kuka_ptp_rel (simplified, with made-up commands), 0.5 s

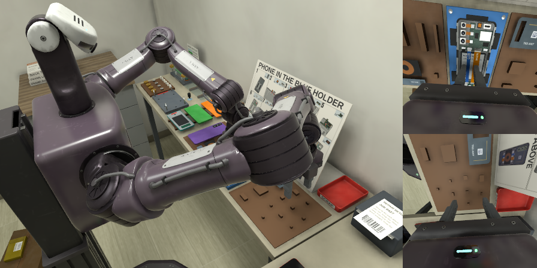R joints 123 37 -130 95 -69 24 54, 517 -233 88, 0 -1 -100, 100 0 0, 61. L joints 110 8 -117 92 -65 18 -6, 466 0 32, 0 -1 -100, 0 -100 1, 17. Torso joints 677. Base. Camera 75 -652 723, 31 75 -58, 88 -45 -11

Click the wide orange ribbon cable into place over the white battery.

R: PTP_REL {A1 0.45, A2 0.53, A3 0.18, A4 1.12, A5 -0.14, A6 -0.40, A7 0.53}
L: PTP_REL {A1 2.72, A2 2.13, A3 1.76, A4 2.50, A5 -1.96, A6 1.72, A7 0.03}
L: GRIP(57.8)
